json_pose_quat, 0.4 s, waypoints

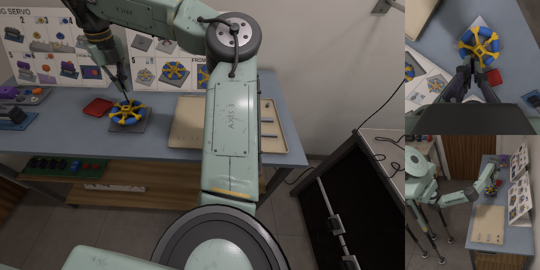R 641 380 141, 0 0 -100, -82 58 0, 4. Base. Camera 229 16 489, 60 13 -79, 21 -98 0
{"arm": {"position": [0.641, 0.380, 0.141], "rotation": [0.000, 0.460, -0.888, 0.001], "gripper": 0.004}, "base": [0.000, 0.000, 0.000]}

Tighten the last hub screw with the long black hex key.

{"arm": {"position": [0.641, 0.381, 0.141], "rotation": [-0.002, 0.265, -0.964, 0.000], "gripper": 0.000}}
